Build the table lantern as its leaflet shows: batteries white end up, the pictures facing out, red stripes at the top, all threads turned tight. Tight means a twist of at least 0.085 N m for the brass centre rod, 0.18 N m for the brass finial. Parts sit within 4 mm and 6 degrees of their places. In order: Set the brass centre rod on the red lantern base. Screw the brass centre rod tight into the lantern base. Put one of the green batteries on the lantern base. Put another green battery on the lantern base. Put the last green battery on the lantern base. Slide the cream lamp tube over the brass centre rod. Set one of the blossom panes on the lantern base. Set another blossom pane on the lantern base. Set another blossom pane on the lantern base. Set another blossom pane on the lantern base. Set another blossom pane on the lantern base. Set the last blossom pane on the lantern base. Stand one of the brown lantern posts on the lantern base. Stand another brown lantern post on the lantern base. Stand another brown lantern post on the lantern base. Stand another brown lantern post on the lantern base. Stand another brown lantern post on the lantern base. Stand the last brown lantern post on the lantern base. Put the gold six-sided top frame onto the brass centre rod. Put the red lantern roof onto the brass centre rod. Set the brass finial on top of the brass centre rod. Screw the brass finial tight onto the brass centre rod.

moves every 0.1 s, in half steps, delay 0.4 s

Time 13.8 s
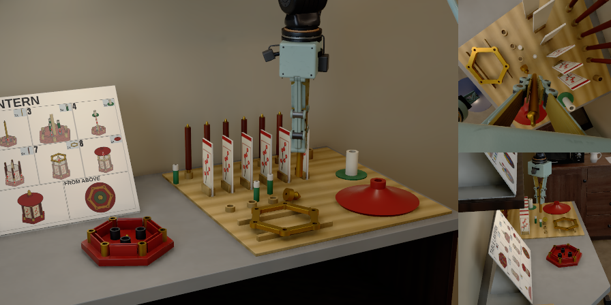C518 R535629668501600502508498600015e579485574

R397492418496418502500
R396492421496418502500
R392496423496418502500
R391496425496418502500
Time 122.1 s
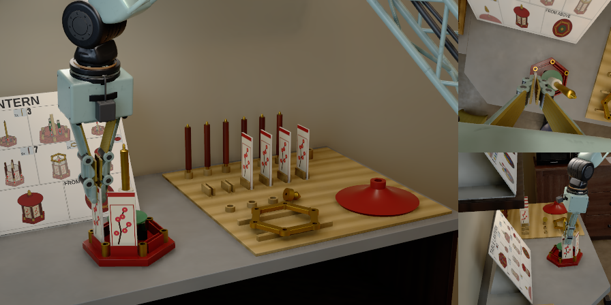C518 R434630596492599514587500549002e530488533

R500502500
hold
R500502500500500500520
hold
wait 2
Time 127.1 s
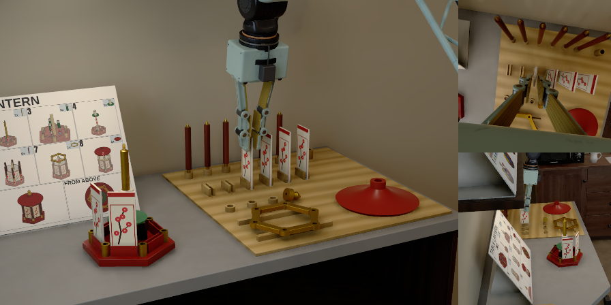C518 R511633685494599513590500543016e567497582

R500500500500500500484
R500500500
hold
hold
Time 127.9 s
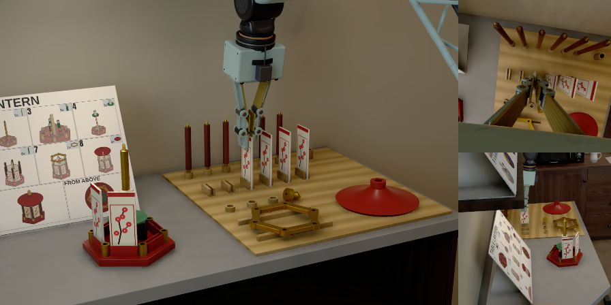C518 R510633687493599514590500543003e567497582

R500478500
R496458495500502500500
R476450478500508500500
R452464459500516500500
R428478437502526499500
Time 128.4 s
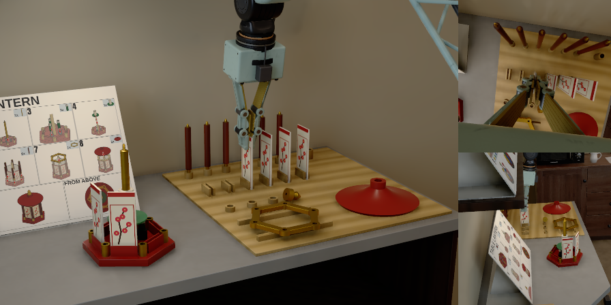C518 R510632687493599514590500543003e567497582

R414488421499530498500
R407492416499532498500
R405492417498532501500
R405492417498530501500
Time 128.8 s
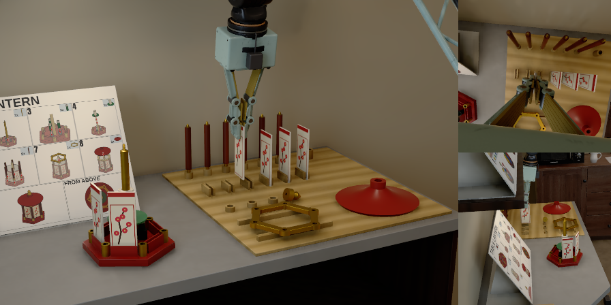C518 R502623679494599515595501532003e564492575

R405494417498530501500
R405494417498532501500
R407494416498532501500
R407494416496530502500
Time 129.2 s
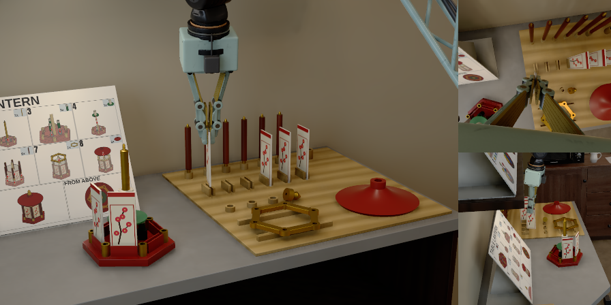C518 R482622661499599517600500510002e553491564

R407494416496530502500
R408494418499532503500
R406496418499532503500
R405494417498530501500
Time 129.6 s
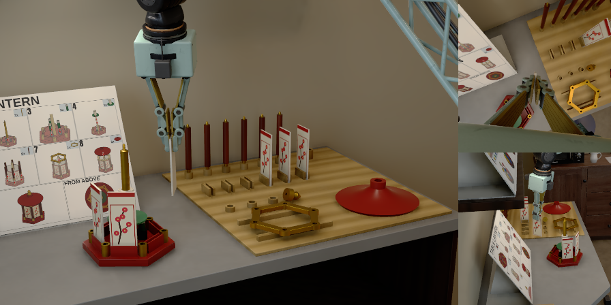C518 R463621644503599516599499486002e541493556

R410496417498530501500
R430506423498526501500
R453518434499522503500
R482522453
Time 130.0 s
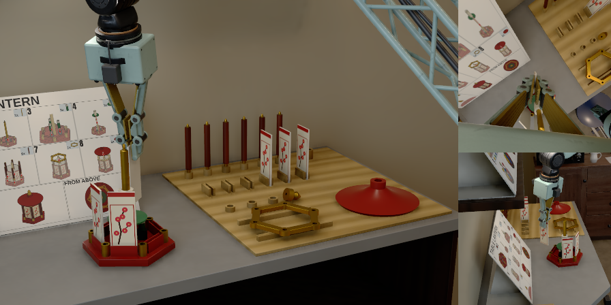C518 R444619626506599515593500464002e529497548

R502520472497504504500
R509512491496502502500
R506502499
hold
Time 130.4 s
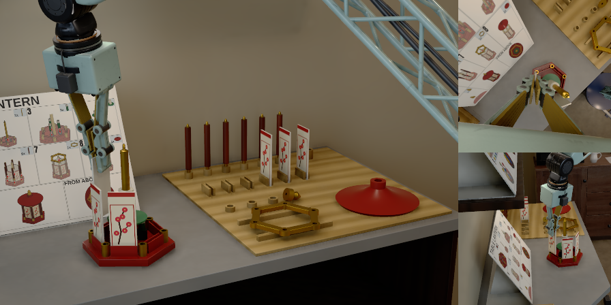C518 R433622612508599515586500450002e521500542

hold
hold
hold
R500500500
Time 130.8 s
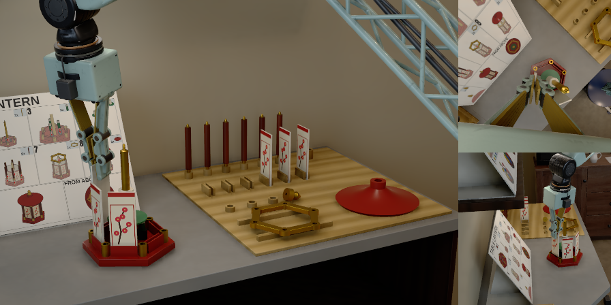C518 R434623611508599513586500449002e522499542

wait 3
R500502500
R500506500
R500510500
R500512500
R500512500
R500512500
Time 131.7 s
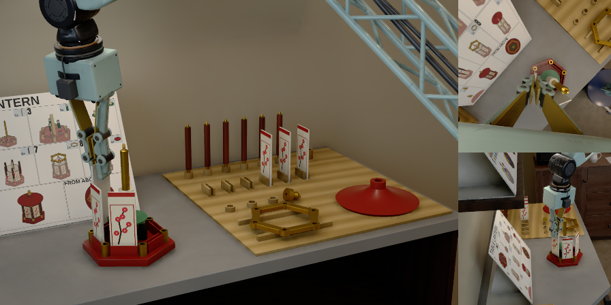C518 R434623611508599513586500449002e522499542

R500510500
R500510500
R501512502
R499512503
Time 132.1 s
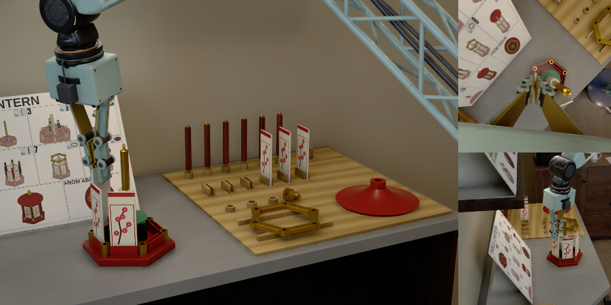C518 R434626611508599513586500449002e521500542

R500512500
R499510498
R500510500
R500506500
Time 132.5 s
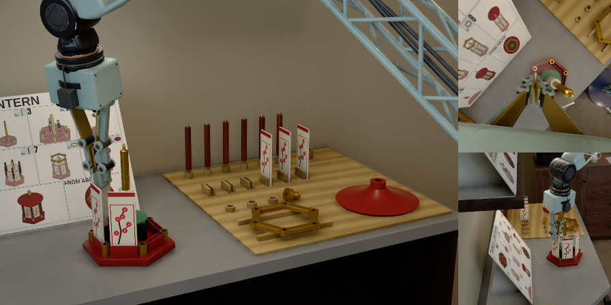C518 R434628611508599513586500449002e521501543

hold
R500500500
hold
hold
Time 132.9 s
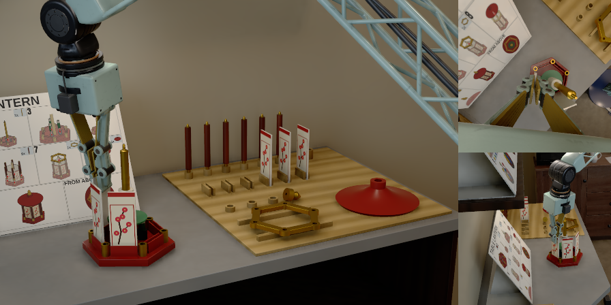C518 R434630611508599513586500449002e520502543

hold
hold
hold
R500500500500500500520
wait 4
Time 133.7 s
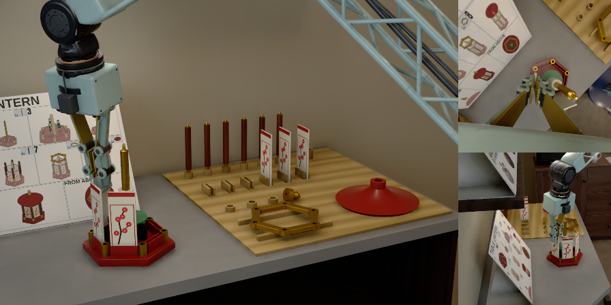C518 R434630611508599513586500449002e520501543

hold
R500496500
R500486500
R500470500
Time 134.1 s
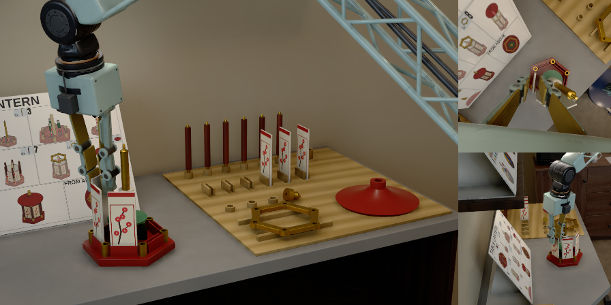C518 R434630611508599513586500449026e520501543

R500452500
R511450519500496500500
R528458551500488500500
R556480580500478500500
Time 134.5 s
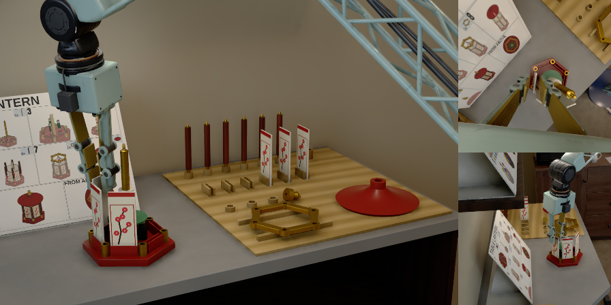C518 R434627611508599513586500449026e521500542

R579498591500472500500
R601510587500470500500
R612512577500468500500
R619510568502466499500
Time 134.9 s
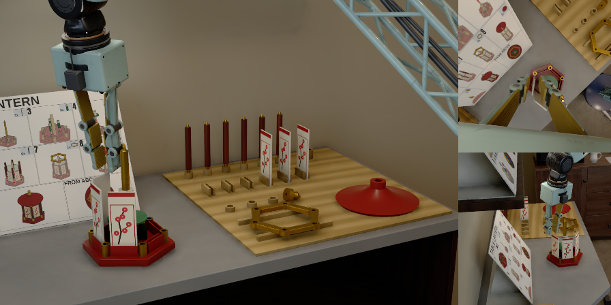C518 R440619620507599514590500457026e527497545

R622512562502466499500
R623512559502468499500
R625512558502468499500
R625512558501468497500
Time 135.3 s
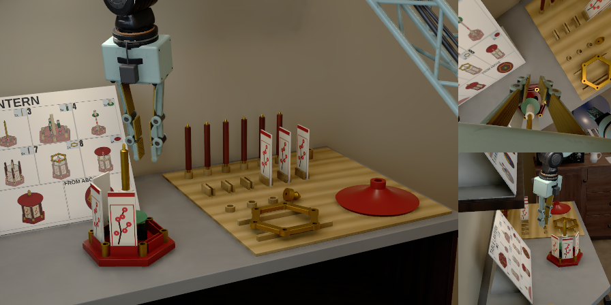C518 R459621635503599514597500476026e537493551

R625514558501468497500
R625512558501468497500
R625512558501468497500
R625512558501468497500
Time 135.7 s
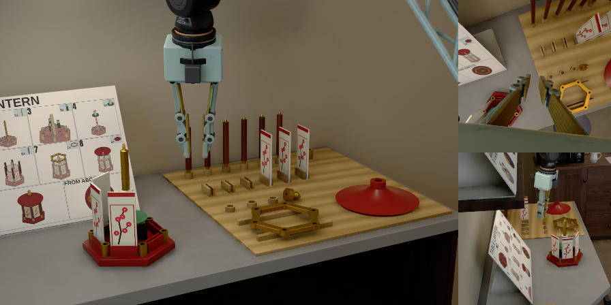C518 R488624649499599516600501503026e556484558

R625512558501468497500
R606512560501472497500
R571514566501478497500
R534514563501488497500
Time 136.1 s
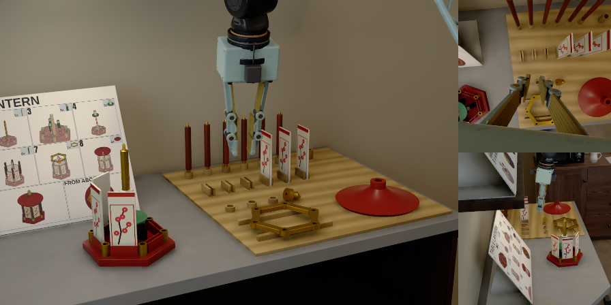C518 R514627662495599515596501527026e571481564

R505510548501496497500
R491506528
R490502511
hold
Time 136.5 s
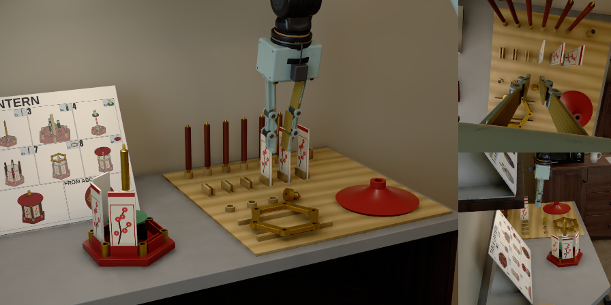C518 R530629675492599514591501542026e579484572

hold
hold
R500500500
hold
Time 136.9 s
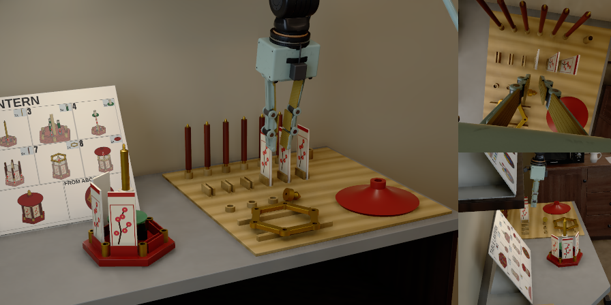C518 R529630679493599514591500542026e578487575

hold
R494502512500500500490
R487504528
R477510549
R473512559
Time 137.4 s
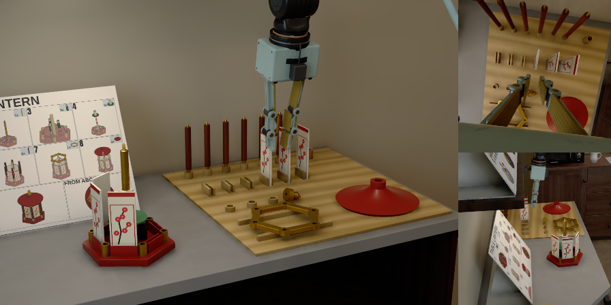C518 R529630679493599514591500542026e578487575

R476512551
R482508537
R490502520
hold
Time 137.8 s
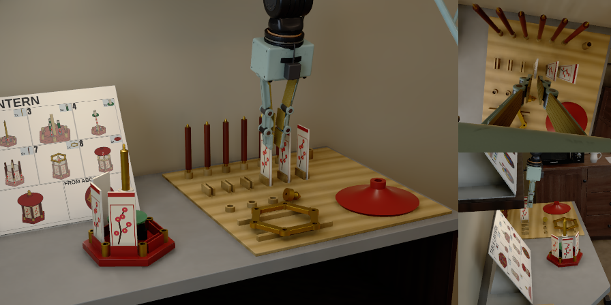C518 R525631686493599514591500542016e576490579

hold
hold
R500500500503500501484
hold
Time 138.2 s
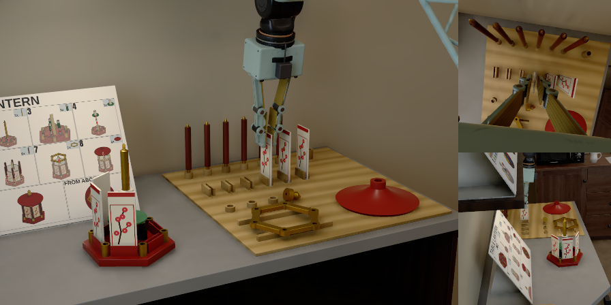C518 R522633692494599513591500542016e573497585

R500500500500500500500
hold
hold
hold
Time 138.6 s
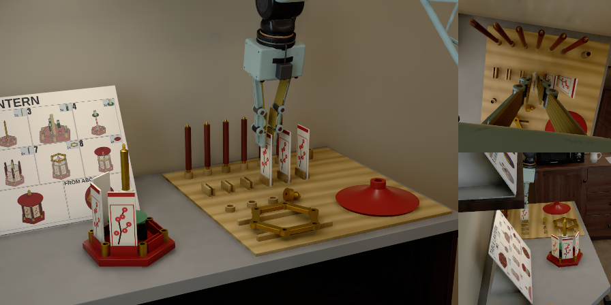C518 R522633692493599515591500542016e573497584

hold
hold
R500478500
R497458495500496500500
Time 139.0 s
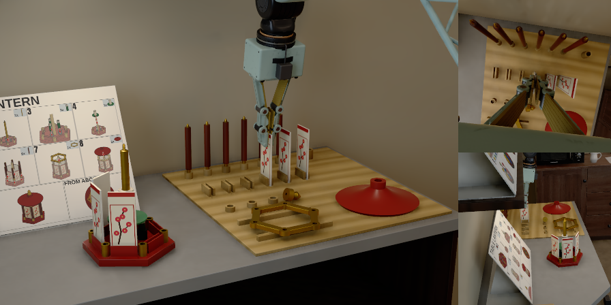C518 R522633692493599514591500542002e573497585

R483450468500482500500
R465464439500464500500
R449478411499446498500
R439486394499434498500
R433492386497428499500
R433492383496426500500
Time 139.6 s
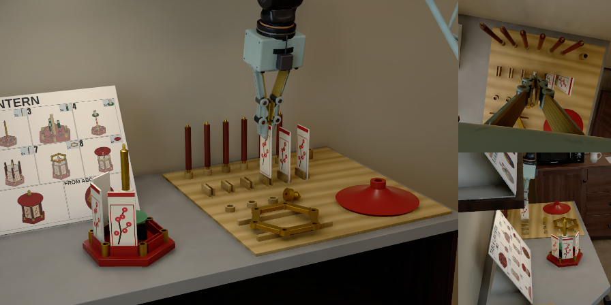C518 R520625688492599514587500550002e574491579

R433492388494428501500
R433494386494428501500
R433494386494428501500
R433494383496428500500
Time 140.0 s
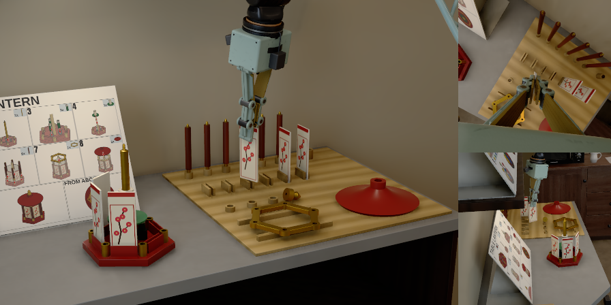C518 R509623669488599512560497580002e572485569

R434494385496428500500
R432492384496426500500
R433492386494426501500
R432496384494428501500
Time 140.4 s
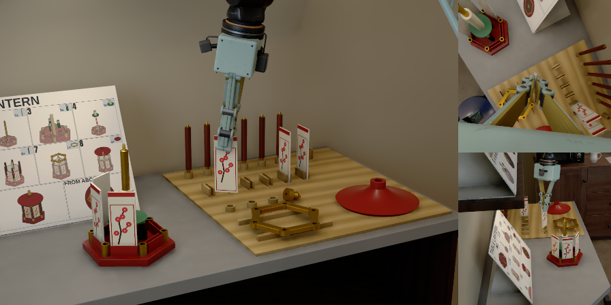C518 R494621643485599503506498600002e566479556

R433494386496428500500
R432496389496430500500
R432504408496438500500
R437516433495450503500
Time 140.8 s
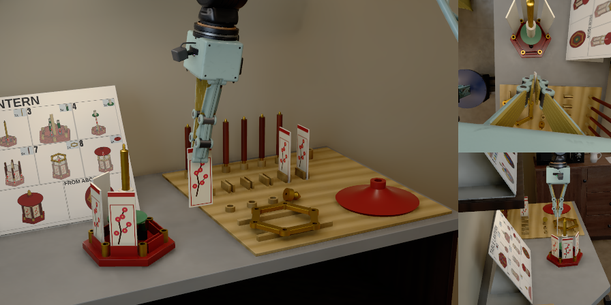C518 R480620619486599495455498589002e560477547

R451524466495470503500
R469524490496488502500
R484512503
R495506503499500503500
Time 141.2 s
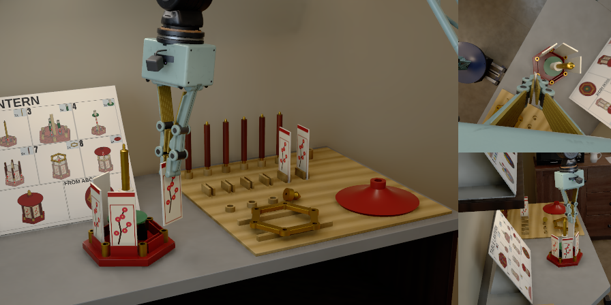C518 R467620598491599489419499559002e551478540

hold
hold
hold
hold
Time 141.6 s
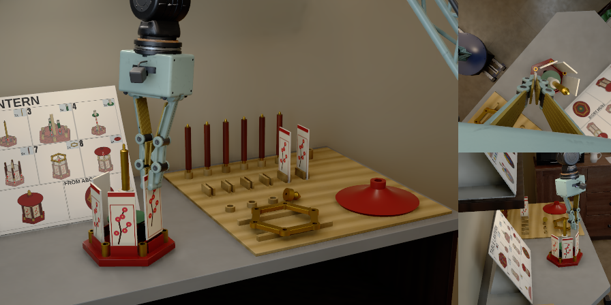C518 R461623595493599486414501551002e547481542

R500500500
hold
hold
hold
hold
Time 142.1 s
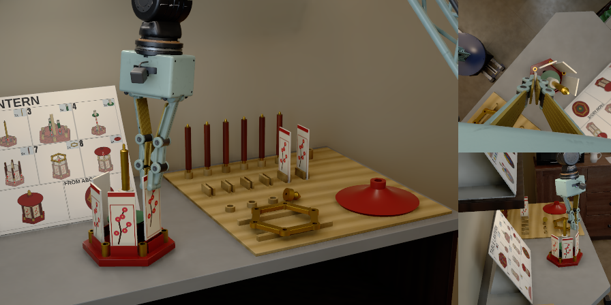C518 R461623595492599486414500551002e547481542

R500504500
R500508500
R500512500
R500510500
R500510500
R500510500
R500512500
R500512500
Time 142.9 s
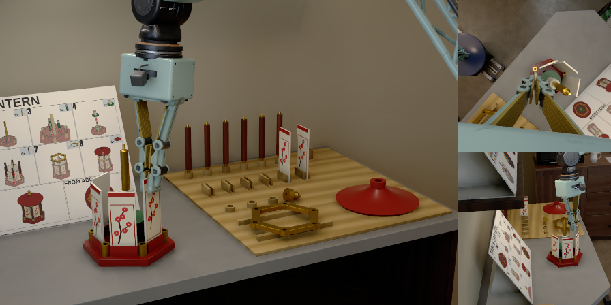C518 R461625595492599486414500551002e546482543

R500512500
R500512500
R500510500
R500508500
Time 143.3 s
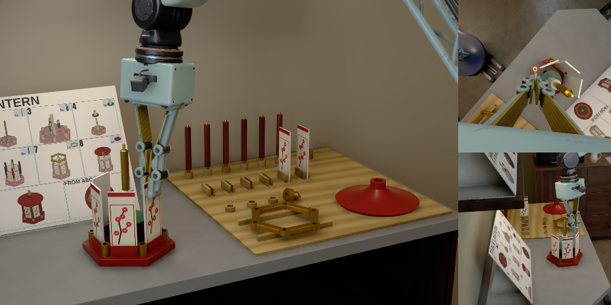C518 R461628595492599486414500551002e546482543

R500506500
hold
hold
R500502500500500500520
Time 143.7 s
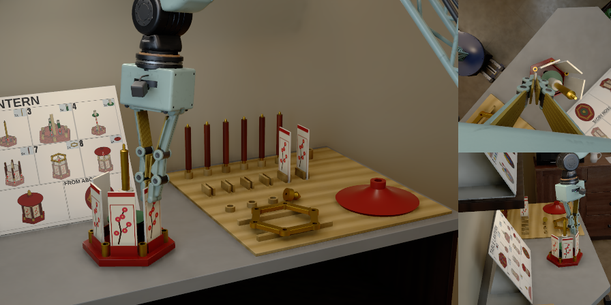C518 R461630595492599486414500551002e545483544

hold
hold
hold
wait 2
R500496500
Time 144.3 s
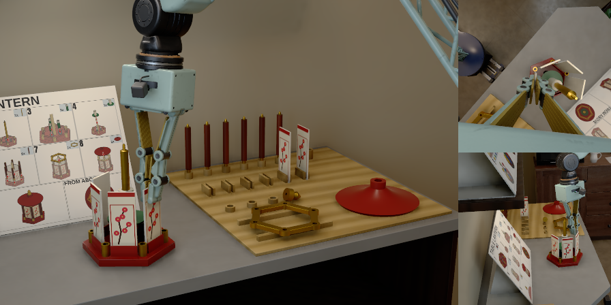C518 R461630596492599486414500551011e545483544

R500486500
R500470500
R500452500
R513448514500510500500
R536454534500526500500
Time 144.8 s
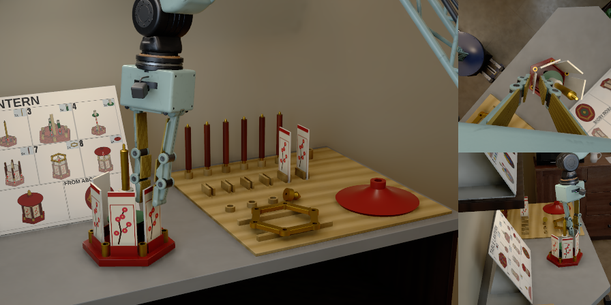C518 R461630595492599486414500551026e545483544

R564474560500546500500
R585494581498562501500
R597508593498572501500
R600514599499574498500
